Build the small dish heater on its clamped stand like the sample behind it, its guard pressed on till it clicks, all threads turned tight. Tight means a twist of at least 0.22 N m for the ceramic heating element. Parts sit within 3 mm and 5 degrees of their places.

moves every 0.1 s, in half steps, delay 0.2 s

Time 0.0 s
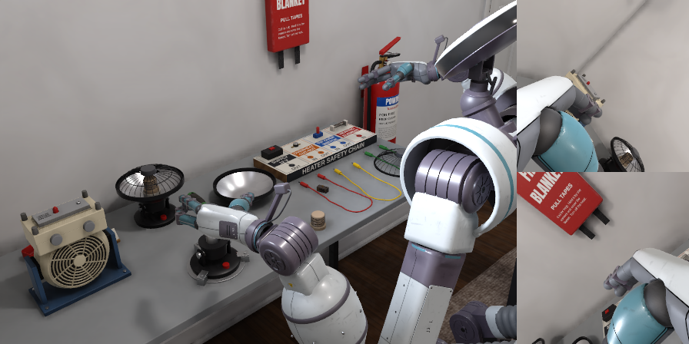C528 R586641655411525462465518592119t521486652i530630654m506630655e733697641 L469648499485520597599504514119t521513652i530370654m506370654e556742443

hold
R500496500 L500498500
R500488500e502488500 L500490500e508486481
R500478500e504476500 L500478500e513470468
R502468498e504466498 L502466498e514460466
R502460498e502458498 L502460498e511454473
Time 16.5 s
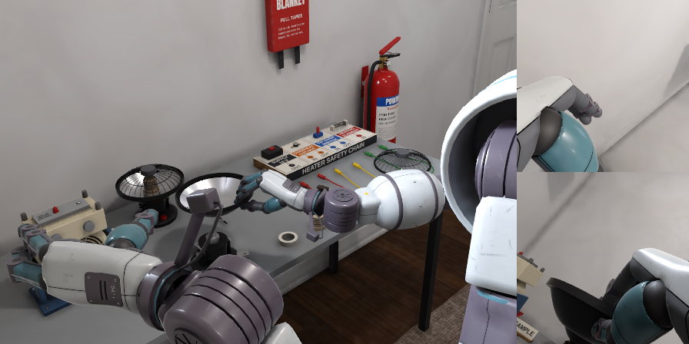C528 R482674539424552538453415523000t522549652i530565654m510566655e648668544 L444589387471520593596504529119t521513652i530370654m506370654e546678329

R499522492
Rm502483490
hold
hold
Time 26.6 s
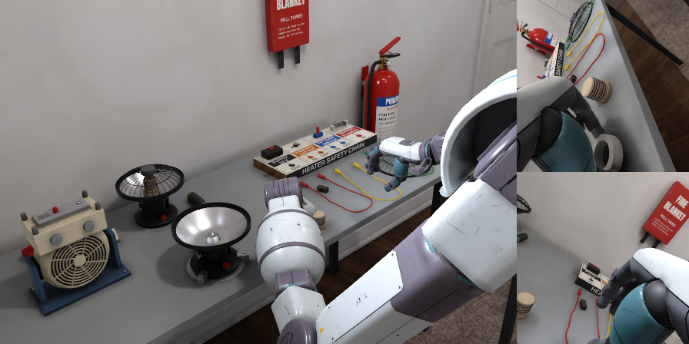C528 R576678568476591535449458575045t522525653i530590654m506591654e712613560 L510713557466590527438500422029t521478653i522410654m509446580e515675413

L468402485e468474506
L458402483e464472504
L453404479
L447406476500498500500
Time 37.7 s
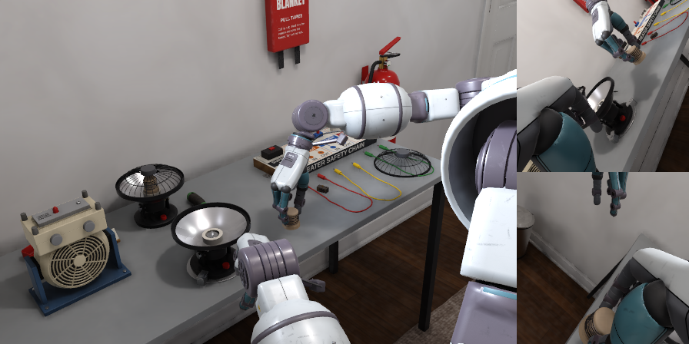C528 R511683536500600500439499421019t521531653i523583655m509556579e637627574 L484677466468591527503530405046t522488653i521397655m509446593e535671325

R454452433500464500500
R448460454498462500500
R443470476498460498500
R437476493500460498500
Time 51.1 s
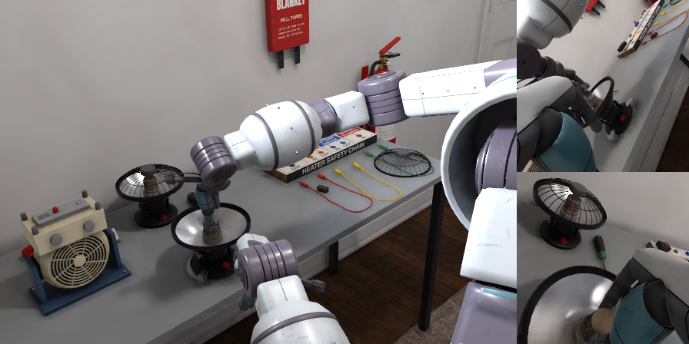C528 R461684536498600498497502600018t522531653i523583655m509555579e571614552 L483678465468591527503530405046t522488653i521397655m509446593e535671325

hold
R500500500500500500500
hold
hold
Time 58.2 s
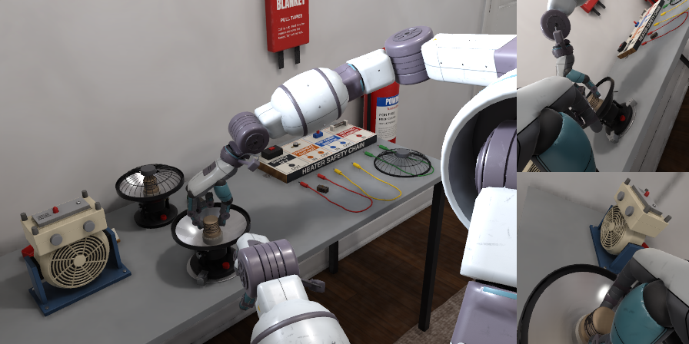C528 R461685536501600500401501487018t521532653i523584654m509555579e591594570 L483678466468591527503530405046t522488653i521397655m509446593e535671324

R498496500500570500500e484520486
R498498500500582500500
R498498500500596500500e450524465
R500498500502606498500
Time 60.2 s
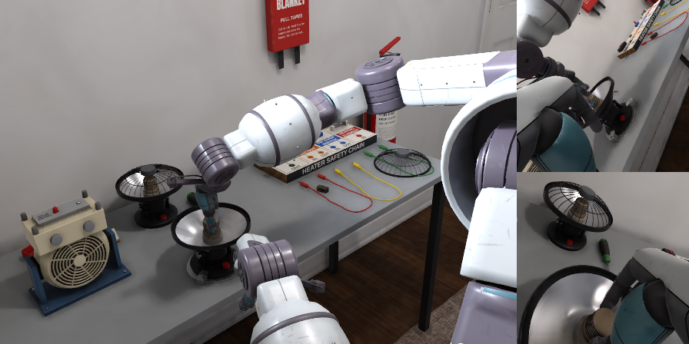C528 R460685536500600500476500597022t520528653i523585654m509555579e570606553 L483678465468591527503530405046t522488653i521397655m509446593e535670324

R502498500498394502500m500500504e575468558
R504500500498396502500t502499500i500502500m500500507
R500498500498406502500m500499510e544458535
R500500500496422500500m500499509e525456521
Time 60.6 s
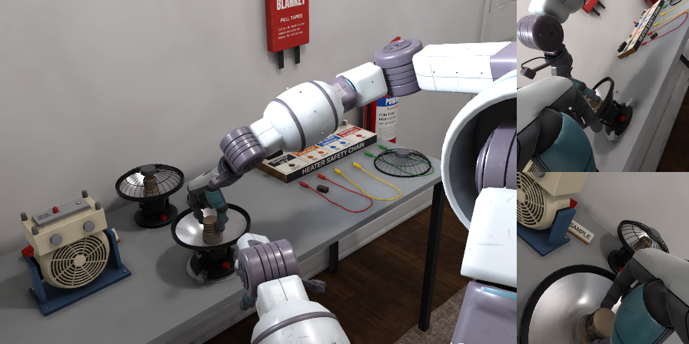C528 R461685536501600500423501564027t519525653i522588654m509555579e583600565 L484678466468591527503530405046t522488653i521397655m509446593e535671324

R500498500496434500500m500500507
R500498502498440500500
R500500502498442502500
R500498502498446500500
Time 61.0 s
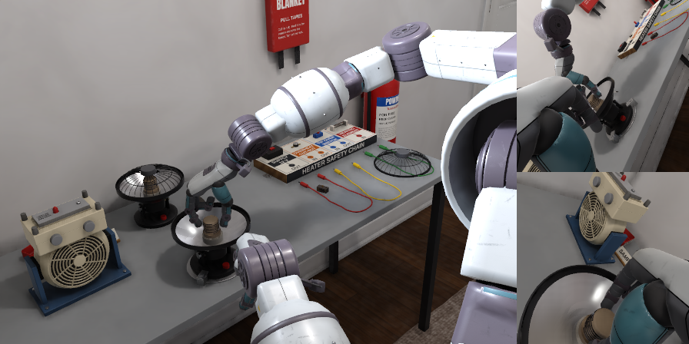C528 R461685535501600501401501511027t521525653i522590654m509554590e589592570 L483677466468591527503530405046t522488653i521397655m509446593e535670324

R500500502498448500500m499500501e498514496
R498500500498448500500
R498500500498446500500e497560488
R500500500498442500500e494586479
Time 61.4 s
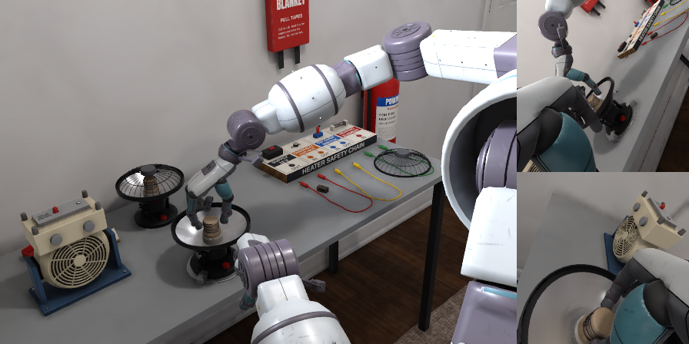C528 R461685536501600501406501467027t521525653i522590654m509554592e589591570 L484677466468591527503530405046t522488653i521397655m509446593e535671324

R502502500500438500500e482586470
R500500502500432500500
R500502500500422500500
R500502500502414500500
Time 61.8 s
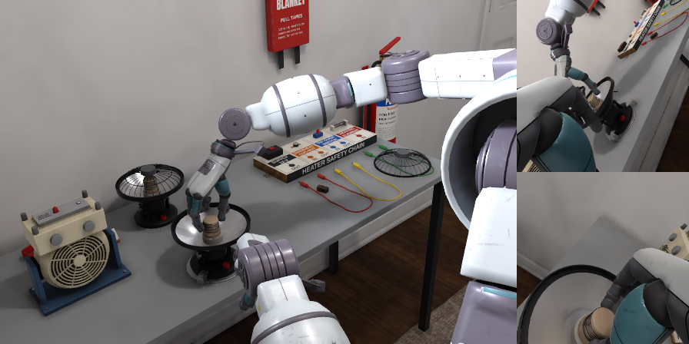C528 R461684536500600500427500431027t521525653i522590654m508554593e588606566 L484677466468591527503530405046t522488653i521397655m509446593e535671324

R500502498502404498500e394492419
R498502498504398498500
R498500498504400498500
R500502498504406498500
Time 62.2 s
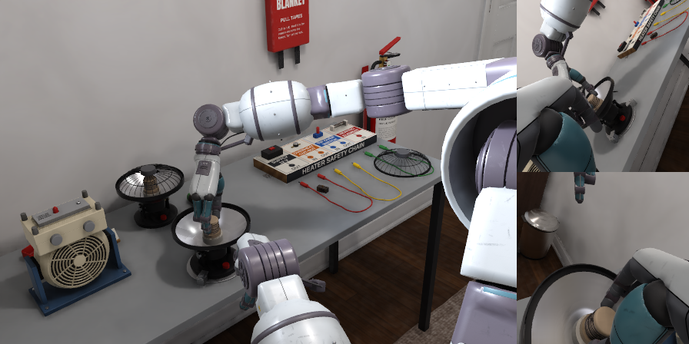C528 R461685536499600500482499402027t521525653i522590654m508554593e573610554 L484678466468591527503530405046t522488653i521397655m509446593e535671325

R500498500504424498500
R500496500506456497500
hold
R502498504
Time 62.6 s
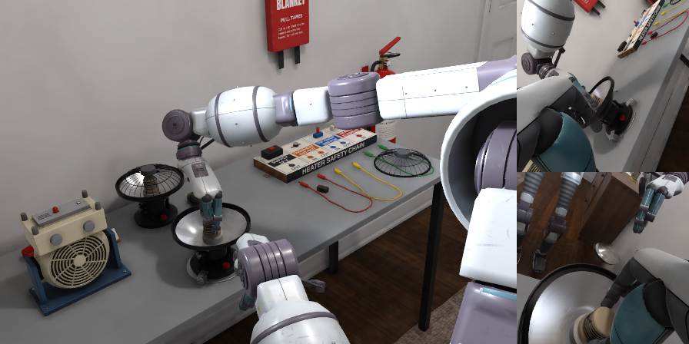C528 R461685535499600498540499409027t521525653i522590654m508554593e551606531 L483678465468591527503530405046t522488653i521397655m509446593e535671325

hold
hold
R498500500500500498500t501503500i500498500
Rt500505500i500496500
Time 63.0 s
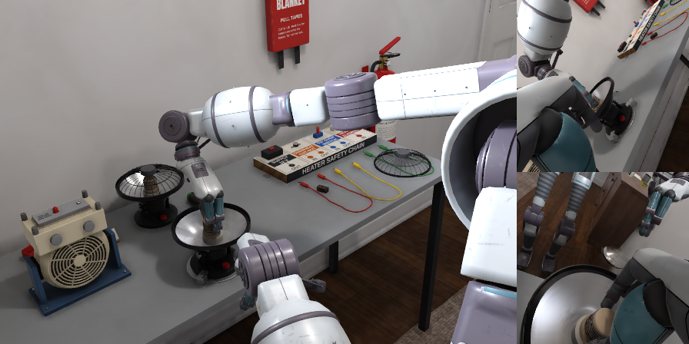C528 R461685536500600501543501410027t521525653i522590654m508554593e548605528 L484677466468591527503530405046t522488653i521397655m509446593e535671325

R500498500500504498500t500505500
R502498502500510500500t500504500i500496500
R502498502500522500500t500499500i500496500e529500545
R500500502500538500500i500496500
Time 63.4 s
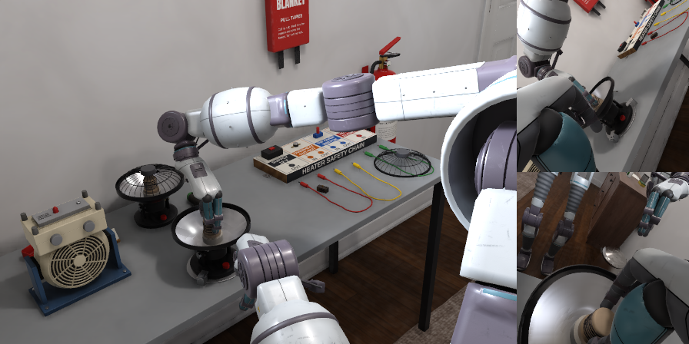C528 R461685535501600500541500409022t521528653i523587655m508554593e547605526 L483678465468591527503530405046t522488653i521397655m509446593e535671324

R500498502500562500500t501501500i499500500
R500500502498586500500t501509499i501494499m500500498
R500498504498598502500t501516497i502487497m501499496e624522621
R500498504496602502500t502519495i503482495
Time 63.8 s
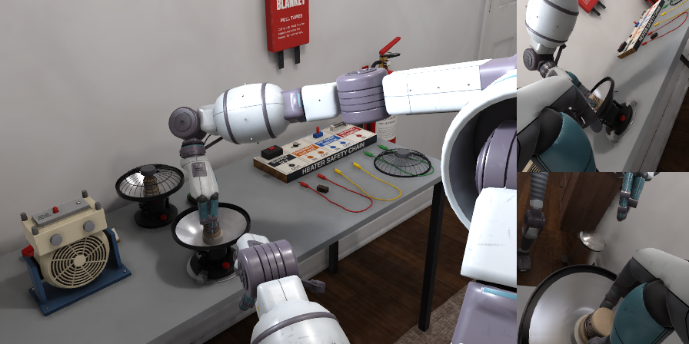C528 R461685535502600502509502400021t521528653i522585655m508554593e556607539 L483678465468591528503530405046t522488653i521397655m509446593e535670324

R500496502496598504500m500500496e611498588
R500496500496590504500t502517496i503480495m500500496e593478572
R500494500498582504500m500500496
R500496500498572502500i502481495m500500496
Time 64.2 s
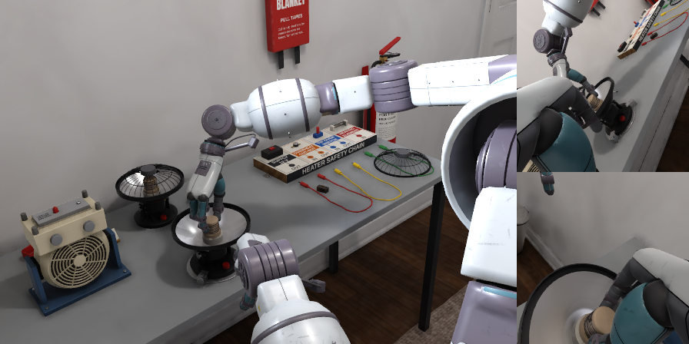C528 R461685536502600501444502417017t521532653i523585655m509554588e579609559 L484677466468591528503530405046t522488653i521397655m509446593e535671324

R500496500498562502500m500500496
R500496500498558502500e523456526
R500496500498556502500t502518496m500500496e518464520
R500496500500556502500e517488512
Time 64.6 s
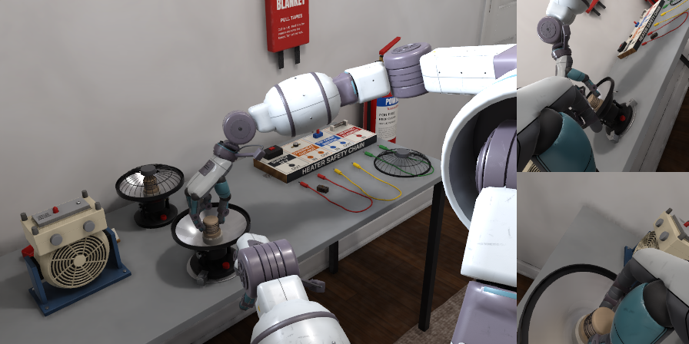C528 R461685536502600500411502454017t521531653i523584655m509554583e589602568 L483678466468591527503530405046t522488653i521397655m509446593e535670324

R500496500500556502500
R500496500500556502500m500502499
R500498500500560500500
R500498500500568500500
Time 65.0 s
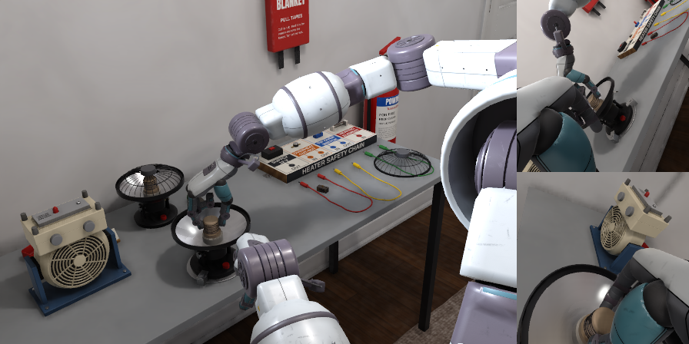C528 R461685536501600499400501492017t521532653i523584655m509554580e592599571 L483677466468591527503530405046t522488653i521397655m509446593e535671324

R500498502500574500500
R500498502500584500500e469526475
R500498502502598500500
R500498500502606500500e434528449
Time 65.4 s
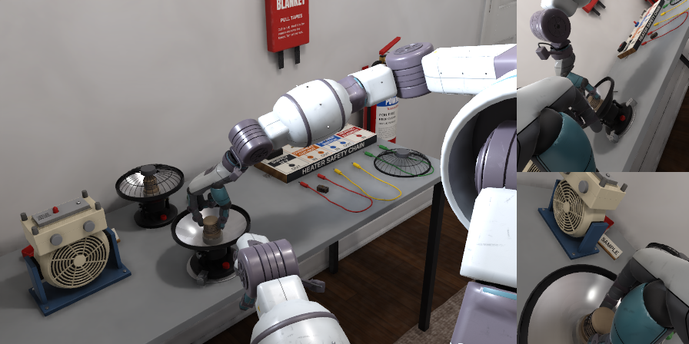C528 R461685536500600498408501540018t522531653i523584655m509556579e591603569 L483678466468591527503530405046t522488653i521397655m509446593e535671324

R500500500502608498500
R500500502502608498500e415526429
R500500502502608498500
R500500500502578498500
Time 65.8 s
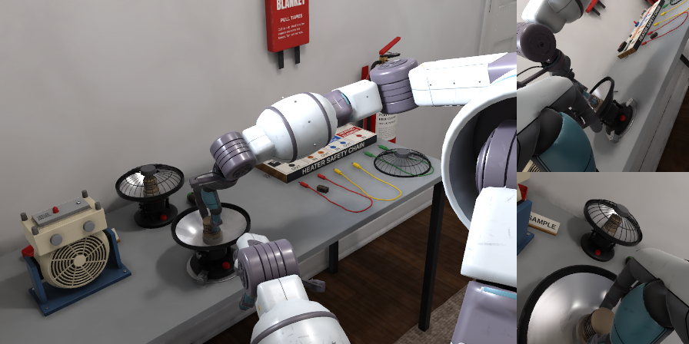C528 R461685536499600498459501591019t522531653i523583655m509556579e580609560 L483677466468591527503530405046t522488653i521397655m509446593e535670325

R502500500502538496500
hold
hold
R502500500502496498500t502518496i502485496m500500499
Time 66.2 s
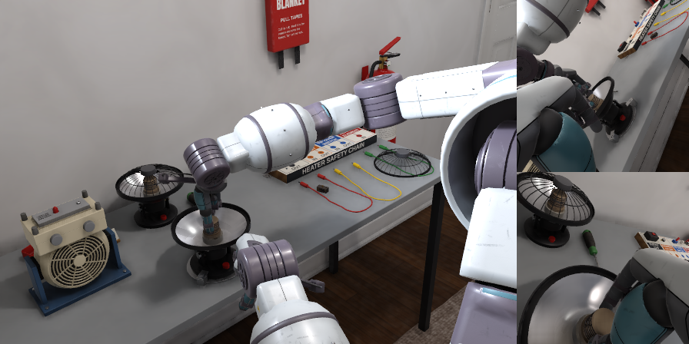C528 R461685536498600499503501600019t521530653i523583654m509556579e569614549 L483678466468591527503530405046t522488653i521397655m509446593e535670325

R500500500502492498500t501508499i501493499
R500500500500480500500t499500500i500501500m500500501e512488517
R500500502500464500500t500499500m500500501
R500500502500438500500
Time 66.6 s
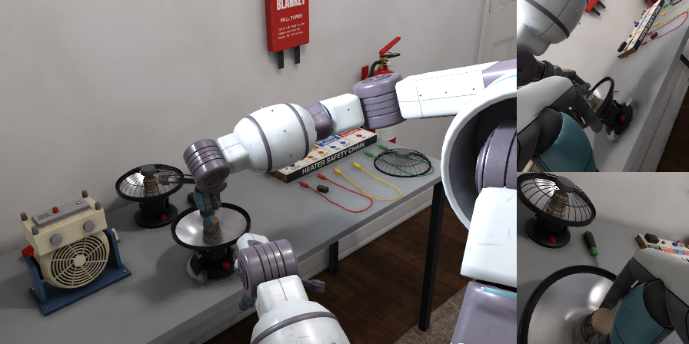C528 R461685536499600500500500600020t521530654i523584655m509556578e568614548 L483678466468591527503530405046t522488653i521397655m509446593e535670324

R502502500500412500500t500499500i500501500e564474563
R502500500500396500500t499499500i500502500
R504500500498392500500t499496499i499505500m500499502e578466566
R502500500498394500500t499496499i499505500m500499506
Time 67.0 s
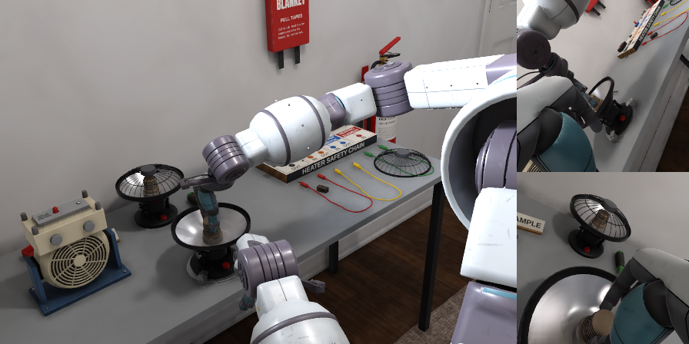C528 R460685536500600501454499589023t522527654i523585655m509556579e576610557 L483678466468591527503530405046t522488653i521397655m509446593e535670324

R502500498498398500500t500498500m500500507e560466546
R502500498496410500500m500500508e538454534
R500498498496424502500t501501500i500501500m500500507
R500496500496434502500m500499505e512464513
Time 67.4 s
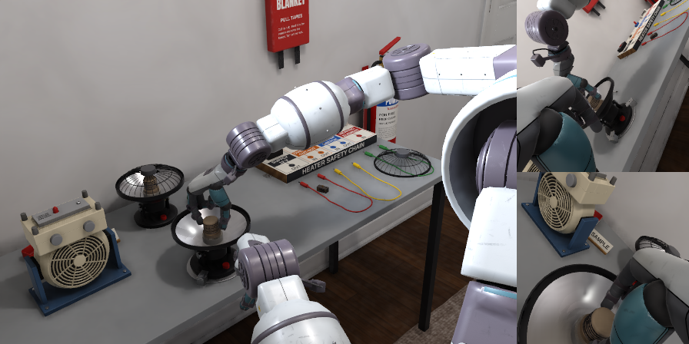C528 R461685536501600501407501536028t521524653i522590655m509555586e589603568 L484678466468591527503530405046t522488653i521397655m509446593e535671324

R502502500496438500500m500500503
R498498502498440500500m500500502
R498500500498444500500
R498500500498446502500
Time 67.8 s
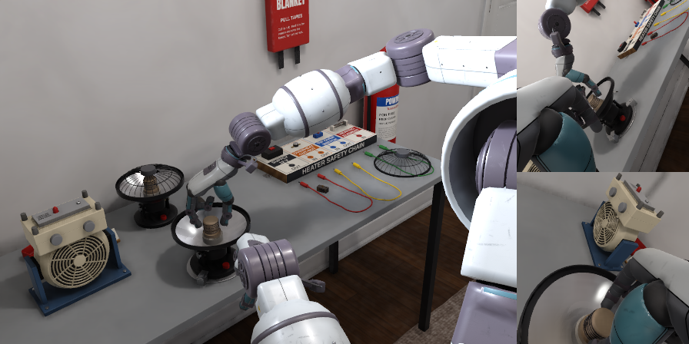C528 R461685536501600500401501490027t521525653i522591655m509554592e591596571 L484677466468591527503530405046t522488653i521397655m509446593e535671324

R500498500498444502500
R502502500498440500500e487564477
R500500500498436500500
R500504500500432498500
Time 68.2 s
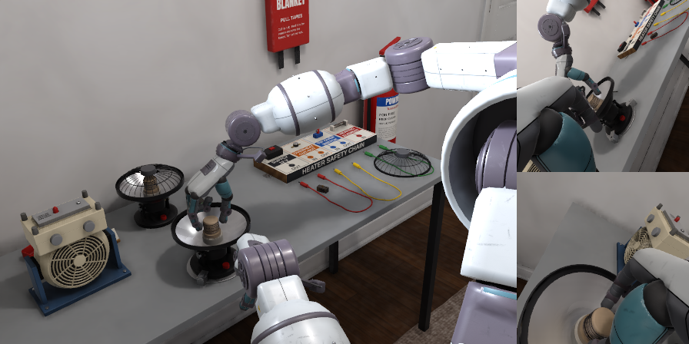C528 R461685536500600500410500457027t521525653i522591655m509554593e591600569 L484678466468591527503530405046t522488653i521397655m509446593e535671324

R498502500502424500500
R500500498502416500500
R500502498500406498500e397496423
R500502500502398498500
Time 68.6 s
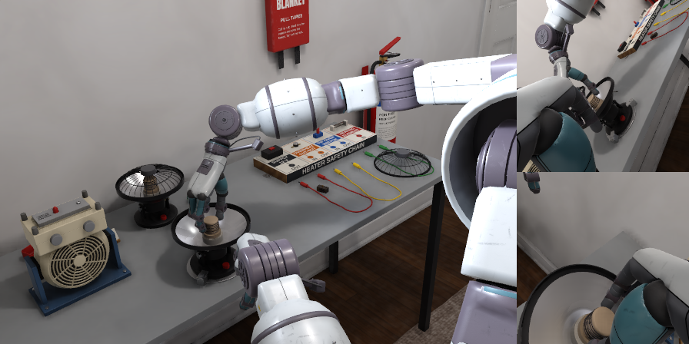C528 R461685536500600500447500415027t521525653i522591655m509554593e583610562 L484677466468591527503530405046t522488653i521397655m509446593e535670325

R498500498504400498500
R500502498504412498500
R498500500504422498500
R500498500504446498500
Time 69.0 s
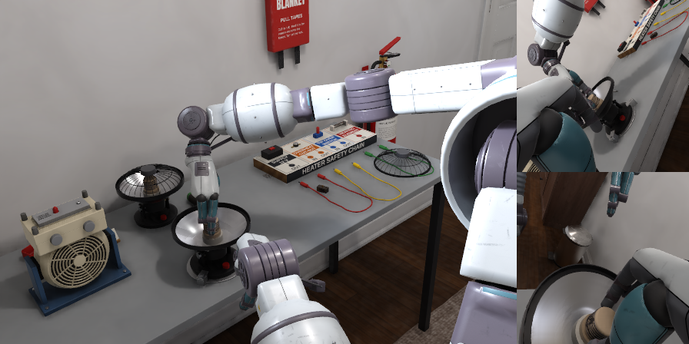C528 R461685536499600499513499401028t521525653i522591655m509554593e562609545 L483678466468591527503530405046t522488653i521397655m509446593e535671325

R502496498506474497500
R502498504506494497500
hold
hold
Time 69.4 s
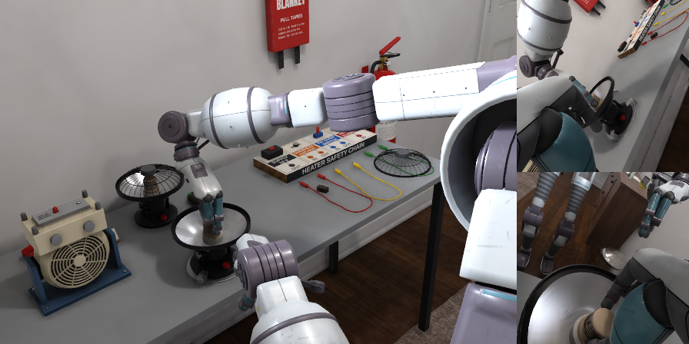C528 R461685535500600499543499410028t521525653i522591655m509554593e547605527 L483678465468591527503530405046t522488653i521397655m509446593e535671325

hold
hold
Rt500502500i500497500
Rt500505500i501495500
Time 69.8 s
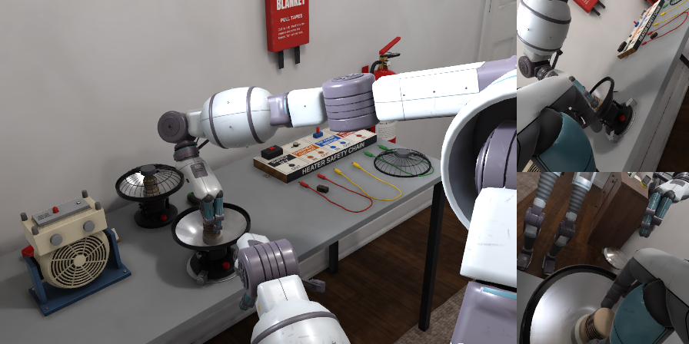C528 R461685536500600500543500410028t521525653i522591655m509554593e547605526 L483678466468591527503530405046t522488653i521397655m509446593e535671325

R502500500500504500500
R500500500500508500500t500504500i501495500
R500500500500522500500t500499500i500495500
R498500498500538500500t500502500i500498500e545504563
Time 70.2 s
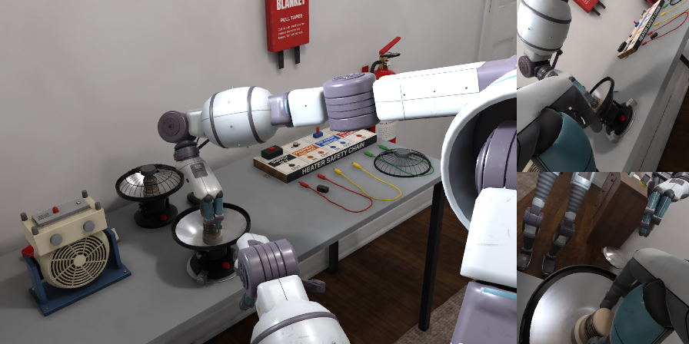C528 R461685536501600501542500409022t521528653i523586655m509554593e547605527 L483678466468591527503530405046t522488653i521397655m509446593e535671325

R500500502498564500500t500509498i500493498m500500497
R500498502498584502500t501517496i502486496m500499496
R502498504496598502500t502519496i502484496e624524619
R502496502496602502500t503519496i503483496m500500496
